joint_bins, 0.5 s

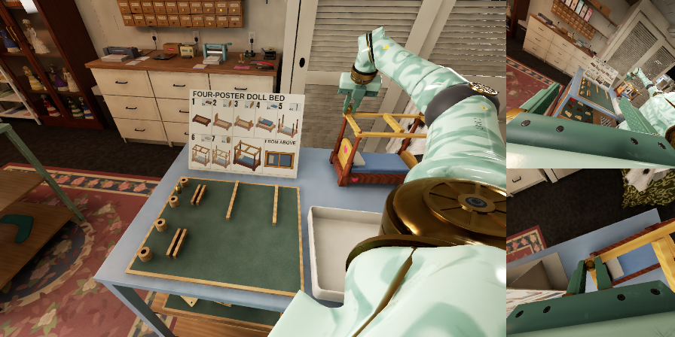R joints 85 90 -66 57 -137 100 -2, 346 -797 235, 14 -29 -95, -89 -45 0, 17. L joints -3 51 55 111 -81 104 -55, 353 405 369, 49 -86 -14, -78 -51 36, 110. Torso joints 320. Base. Head -48 40. Camera 130 -63 545, 51 -57 -64, -74 -67 0

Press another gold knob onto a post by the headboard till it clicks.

130 127 130 127 124 132 125 0 128 128 128 128 128 128 128 255 128 128 128 128 128 128
